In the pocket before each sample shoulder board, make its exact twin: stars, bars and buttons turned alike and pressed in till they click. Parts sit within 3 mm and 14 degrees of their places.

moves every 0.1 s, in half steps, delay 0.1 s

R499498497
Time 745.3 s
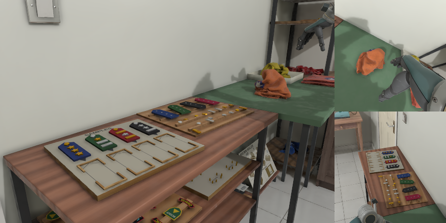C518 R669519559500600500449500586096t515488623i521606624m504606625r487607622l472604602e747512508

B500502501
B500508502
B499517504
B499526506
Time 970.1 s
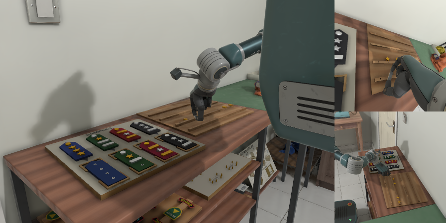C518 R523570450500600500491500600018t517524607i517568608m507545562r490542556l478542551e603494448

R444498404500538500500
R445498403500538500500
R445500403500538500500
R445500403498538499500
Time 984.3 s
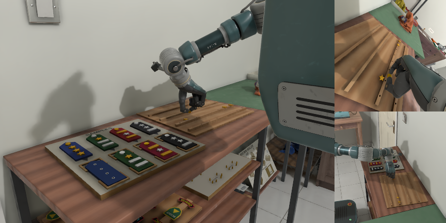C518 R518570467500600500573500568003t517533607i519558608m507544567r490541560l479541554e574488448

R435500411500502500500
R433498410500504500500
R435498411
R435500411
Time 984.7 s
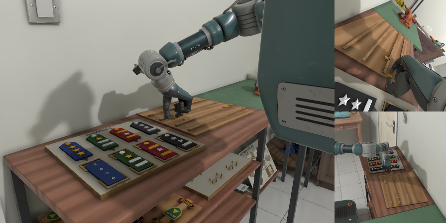C518 R505570449500600500575500567003t517533607i519558608m507544567r490541560l479541554e559489444

R435500411500502500500e420510462
R435500411e418496454
R434498412500502500500e414490445
R434498412499502502500e424496444
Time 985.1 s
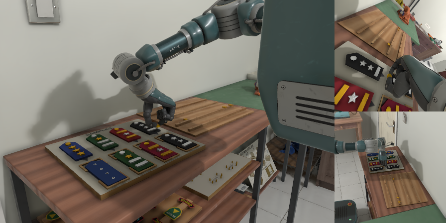C518 R491571431500600500576499566003t517533607i519558608m507544567r490541560l479541554e542490436

R434498412499502502500
R434500412500502500500
R435500411500502500500e436544440
R433504410499502502500
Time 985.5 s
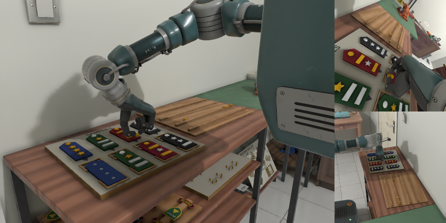C518 R477570413500600500577499564003t517533607i519558608m507544567r490541560l479541554e527491424

R434506412t501504498i501495497r500501499
R439508416500502500500m500500499l500500499e453570427
R446508424500502500500t501505497i501494497m500500498r500501498l500501498e463578430
R458512442t501506497m500500497r500501498e468554433
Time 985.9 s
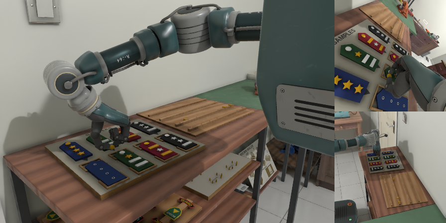C518 R463571395500600500577500563003t518533607i519557608m507544567r490542559l479541554e515502409

R470506458502502501500t500505497r500501498l500501498
R483504473t500504497i500495497m500501498r500501498
Rt500503498i500496498m500501500r500500499
Rm500500502r500499501l501499501
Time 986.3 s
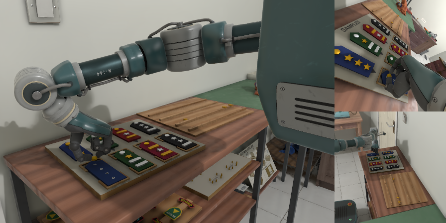C518 R456573385501600500579499562003t518533607i519557608m507545564r490543557l478542552e510509397

R502500501r500499502l501499502
Rm500499502
hold
hold
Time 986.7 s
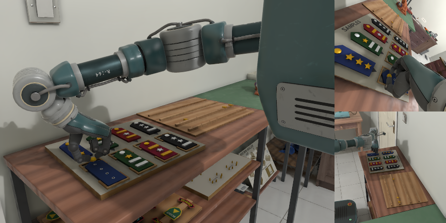C518 R456573385501600500578499562003t518533607i518557608m507544566r490542559l479541553e510509397

hold
hold
hold
R504500500
hold
hold
R503498499
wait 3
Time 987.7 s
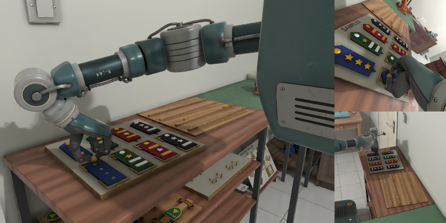C518 R456573385501600500578499562003t518533607i518557608m507544566r490542559l479541553e510509398

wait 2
R503504499499498502500
R504508500
R504512500
R504510500
R503506499
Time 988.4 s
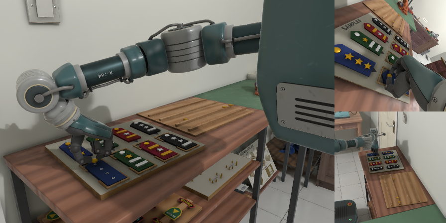C518 R456575386500600500578500563003t518533607i518557608m507544566r490542559l479541553e510510398

hold
R501500498
hold
Rt500502498i501497498m500500501r500500501
Rt500501500i500499500m500500501r500500501
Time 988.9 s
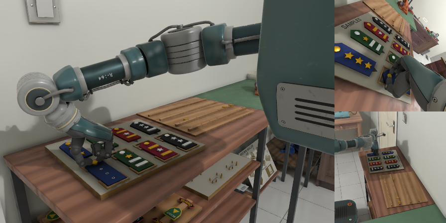C518 R457576386500600500578500563003t518533607i518557608m507544566r490542559l479541553e510510398

R503500499t500499500i500501500m500500499r500500499
Rt500498500m500500499r500500499
Rt500497500i500503500
Rt500494500i499508500m500500504r500500502l500500502
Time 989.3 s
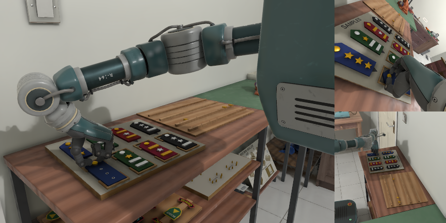C518 R457576386500600500578500563005t518531607i518558608m507544566r490542558l479541553e510510398

Rt499492499i498511499m500500506r500500503l500500503
Rt499495499m500500506r500500504
Rm500500504r500500503
Ri500501500m500500503l500500502
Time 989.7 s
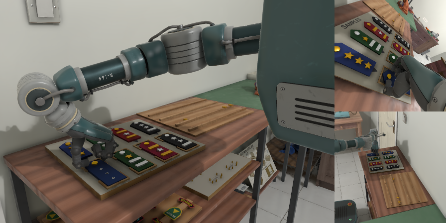C518 R457576386500600500578500563017t517524606i517569607m507544572r490542562l478541556e510510398

Rr500500502
hold
R501496498l500499501
R501490498r500499501
R499484497499500502500
R485488486492500514500r500499501l501499501
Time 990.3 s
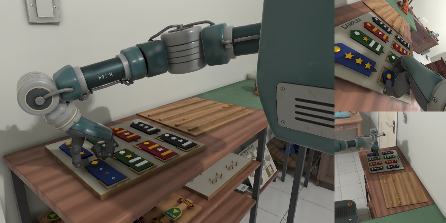C518 R456575386500600500578500563017t517524606i517569608m507544574r490541565l478540558e510510398

R472496476484500523500r500499501
R478510482487500518500
R492522490
R500530496
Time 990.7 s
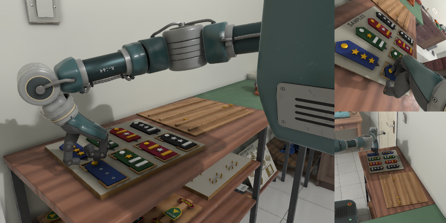C518 R452575382489599492577514562017t517524606i517569607m507544574r490540566l479539559e511509400

R499536497
R498532496i499502504
R496528495i499504507
Ri498506509
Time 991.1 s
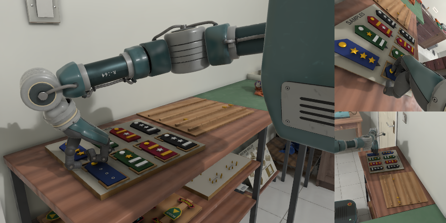C518 R453577383489599493578513562016t517524606i518566601m507544574r490540566l479539559e511511399

Ri498507510
R494522494t500498500i497509511
R494504494i497510511
R494488494t500499500i497512511
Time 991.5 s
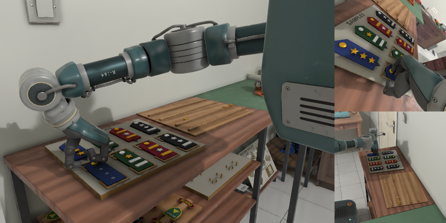C518 R452576382489599493577513562018t517523606i517568605m507544574r490540566l479539559e511510399

R498488496
R504490498
R507490500
R511484505i499505501
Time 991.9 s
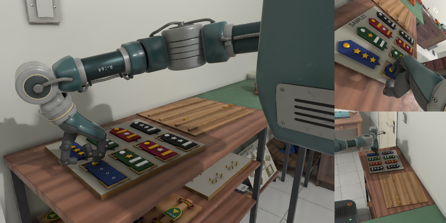C518 R451573382489599492577514562021t517523606i516574612m507544574r490540566l479539559e511509400

R520480517i500501498
R533480534500500500500i501495495
R549486554501498498500i502494495
R564490568i501495497
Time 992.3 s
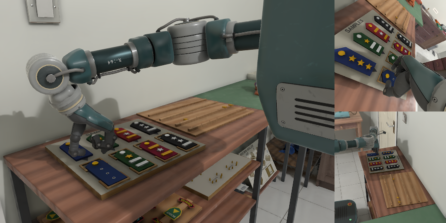C518 R456570387489599492577514562021t517523606i516575610m507544574r490540566l479539559e514507406

R574494578502498497500
R578498583502498497500e565470578
R579500586502496497500e565448573
R579500586e570452566
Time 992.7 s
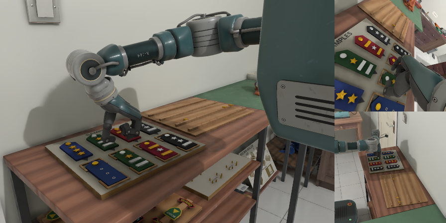C518 R471569404490599493576512564020t517523606i517571608m507544574r490540566l479539559e526503423

R580500584500498496500e577480562
R579498586500498496500e582494558
R578502583502498497500e583500551
R577500585504498498500
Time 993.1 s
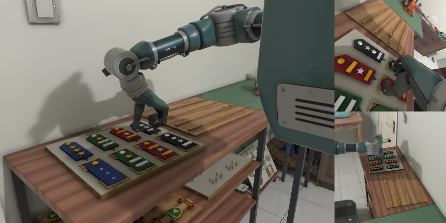C518 R488569422492599493575510565020t517523606i517571608m507544574r490540566l479539559e542497436

R577498585504498498500
R577498585502498497500
R576498582502498497500
R576500582502498497500
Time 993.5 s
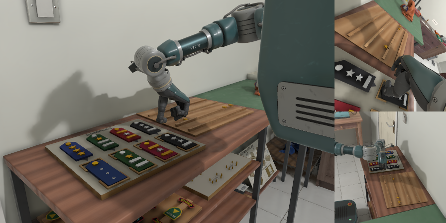C518 R506569443494600495574508567020t517523606i517571608m507544574r490540566l479539559e565494446

R578500583504496498500
R577500585
R578498583504498498500
R578498583502498497500
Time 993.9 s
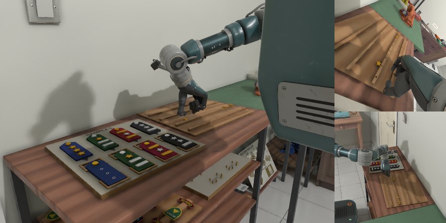C518 R520569459495600496573506568020t517523606i517571608m507544574r490540566l479539559e579493449

R578498583502498497500
R577500585504498498500
R577502585504498498500e565496493
R575504584504498498500e556498492
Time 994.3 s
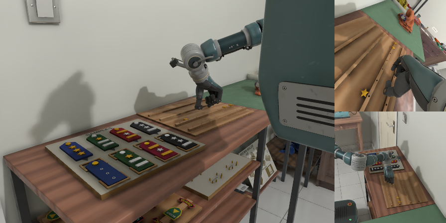C518 R537569477497600497572504570020t517523606i517571608m507544574r490540566l479539559e595492449

R575506584504498498500e550500491
R576512582504498498500
R570512576504498498500
R561512566503498499500
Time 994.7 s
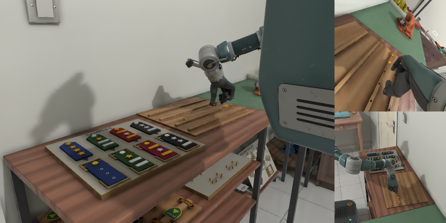C518 R553571495499600499571502571020t517523606i517571608m507544574r490540566l479539559e606492447

R544512546503498499500
R529510529
R513504513
R505500503501500498500
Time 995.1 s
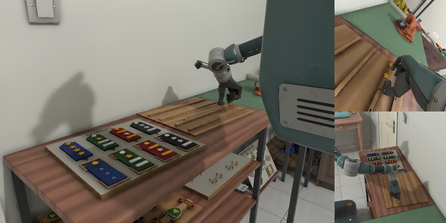C518 R561574505499600500570501572020t517523606i517571608m507544574r490540566l479539559e610494446

hold
hold
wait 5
R499498494
R497498493
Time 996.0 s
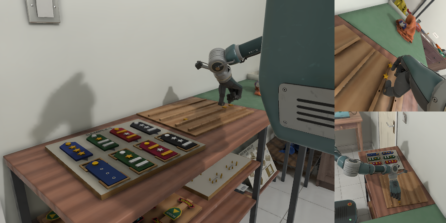C518 R561574505500600500570500572020t517523606i517571608m507544574r490540566l479539559e610494446

hold
hold
hold
R501498498
hold
R501498498
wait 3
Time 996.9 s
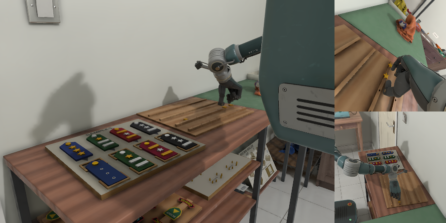C518 R561574505500600500570500572020t517523606i517571608m507544574r490540566l479539559e610494446

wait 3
R499508497t500503500i500495500
R498516499500502500500
R498518499i500495500
R499512497t501502500i501495500
Rt501502500i501495500
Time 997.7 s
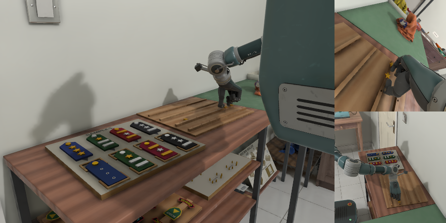C518 R561577505500600500571500571015t517526606i517566608m507544574r490540566l479539559e609495446

Rt501503500i501495500
Rt500503500i500495500
Rt499504500i500495500
Rt500504500i501495500
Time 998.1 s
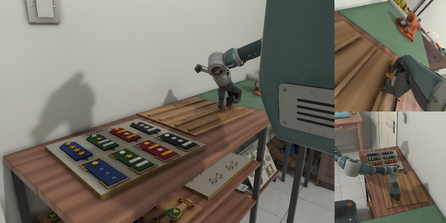C518 R561577505500600500571500571008t518529606i518560608m507544574r490540566l479539559e609496446

Rt500504500i501495500
R499498497t500504500i500495500
Rt500502500i499500500
Rt500501499i500497498
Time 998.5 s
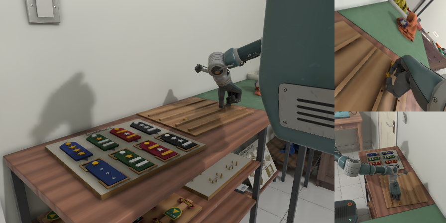C518 R561577505500600500571500571002t517533607i519556609m507544574r490540566l479539559e609496446

Rt501503497i501495496m500500497r500500498l500500498
Rt501502498i501496497r500500497
Rt501501499m500500497l501500497
R499496497t500501499i501496498m500500497r500500497
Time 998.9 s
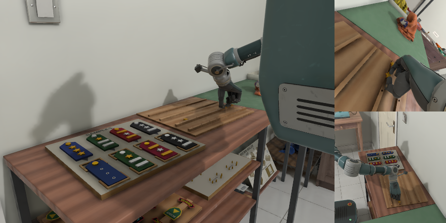C518 R561577505500600500571500571002t518533606i518557608m507544572r490540564l479539558e608496446

R499492497m500500497r500500497l500501498
R498486496m500500497l500501498
R497478493
R491476485r500501499
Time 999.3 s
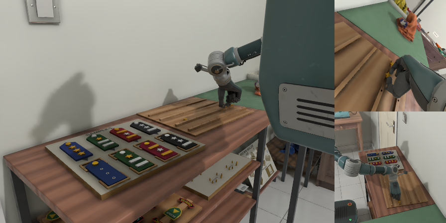C518 R561576505500600500571500571002t518533607i519556608m507544568r490540561l479540555e609495446

R480476471
R464478452
R449482434e478488505
R439488420
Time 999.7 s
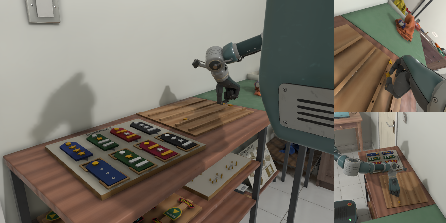C518 R557572499500600500571500571002t518533607i519556608m507544568r491541560l479540555e609494446

R434494412
R432498409500500500500m500500499r499501499
R430500408t500502498l500501499
R430500408
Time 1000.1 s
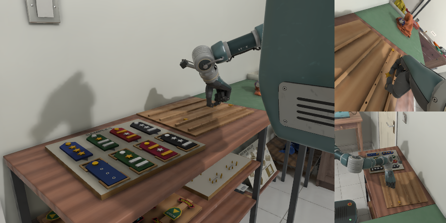C518 R543570482500600500570500571002t518533607i519556608m507544567r490541560l479540554e601492448

R429498409e433502506
R429498409e428496503
R432500409
R432498409t499501499
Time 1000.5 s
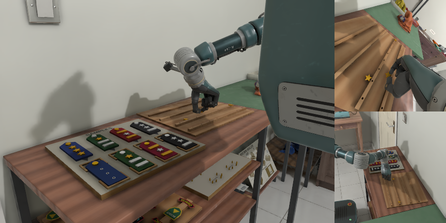C518 R529570464500600500570500571002t518533606i519556608m507544567r490542559l478541554e587492449

R432498409
R430500408e404492483
R429500409e401482477
R429496409e400474469
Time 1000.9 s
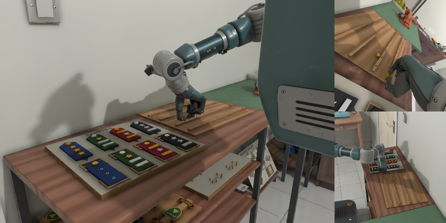C518 R512570443500600500570500571002t517533607i519556608m507544567r490542559l478541554e563491446

R432500409e403490464
R431498410e405484456
R431500410e407490450
R431498410500498500500e413500447
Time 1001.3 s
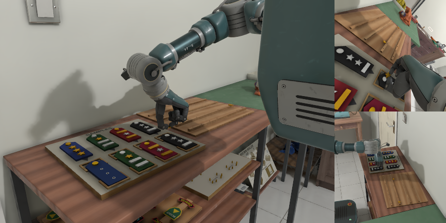C518 R500570426500600500570500571002t517533607i519556608m507544567r490542559l478541554e548489439

R430498408e418508442
R430502408
R430502408e428534437
R429504409e438562441
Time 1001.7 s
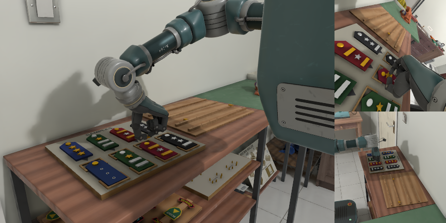C518 R483570405500600500570499571002t517533607i519556608m507544567r490542559l478541554e526492423

R431506410t500503498
R435508415i501495498m500501499r500501499l500500499e450570432
R441508421t501504497i501495497m500501498r500501498l500500498e455562428
R454512437i501494496m500500497r500501498e468548438
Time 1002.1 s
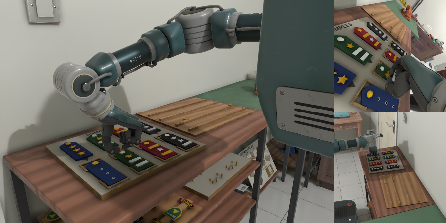C518 R470571389501600500570500572002t517533607i519556608m507544566r490542559l478541553e517502413

R468508457t501505497i501493496m500500497r500501498l500501498e475524452
R482506475
R493502489t500502498i501495497
Rt500501499i500496498m500500501l501500501
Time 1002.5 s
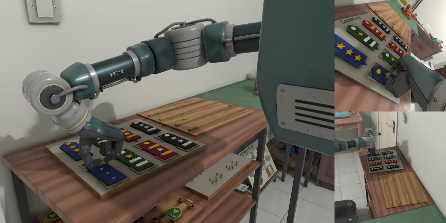C518 R463573379501600500570499571002t518534607i519556609m507545563r490543557l478542551e512509402

Rm500500502r500499501l501499502
Rm500500503r500499502
Rr500499502
hold
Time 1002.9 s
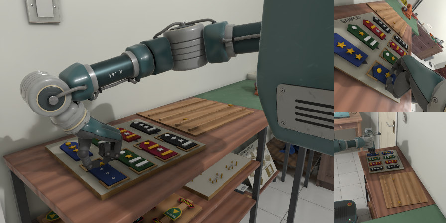C518 R462574379500600500570500572002t518533607i518556608m507545565r490542558l478541552e512509402

hold
hold
hold
R503500502
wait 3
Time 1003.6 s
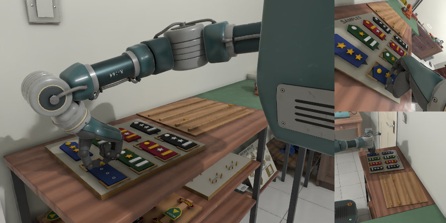C518 R463574380500600500570500571002t518533607i518556608m507545566r490542559l478541553e512509402

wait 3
R504504498
R505508496
R504510498
R501510498
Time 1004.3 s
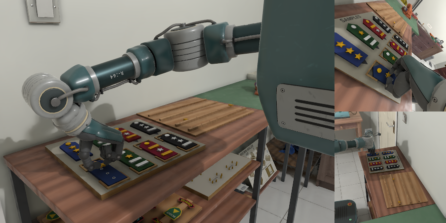C518 R463575379500600500570500571002t518533607i518556608m507545566r490542559l478541553e512509402

R501506498500498500500
hold
hold
R503500499t499501499i500498499
Rt499500500i500499500
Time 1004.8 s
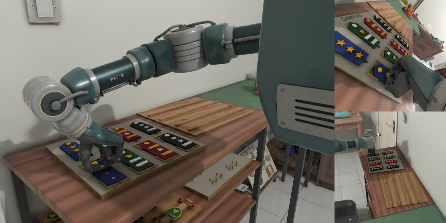C518 R463576379500600500569500572002t518533607i518556608m507545566r490542559l478541553e512510402

R503502499t500499500i500501500
Rt500498500i500502500
R501500498t501497500i500504500
Rt500492500i499510500m500499504r500500502l500498502
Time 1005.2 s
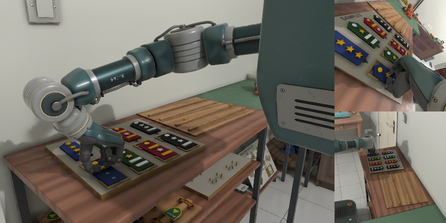C518 R463576379500600500569500572004t518532607i518557609m507545566r490542559l478541553e512510402

Rt499491500i498511499m500499505l500499504
Rt499495500m499500506
Rm499500505r500500502l500500503
Ri500501500
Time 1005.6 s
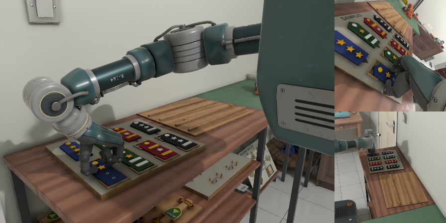C518 R463576379500600500569500572017t517524607i517568608m507544571r490542561l478540556e512510402

Rr500500502l500500502
R503498499r500500502
R503494499r500500502l501500501
R503486499
R491484492495500509500r500499501
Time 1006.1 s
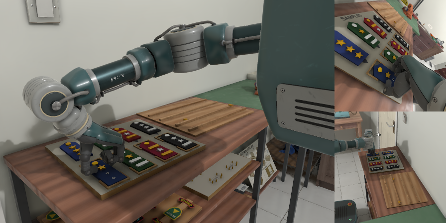C518 R463576379500600500569500572017t517524607i517569608m506544574r490542564l478540559e512509402

R473488483484500518500r500499501l500499501
R469500481481500519500
R484516488r500499501
R496528495
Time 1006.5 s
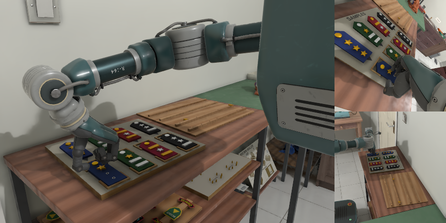C518 R458574376491599492569512572017t517524607i517569608m506544574r490541565l478539560e513509403

R501534498
R499534497
R498530496497500501500i499503505
Ri498505508
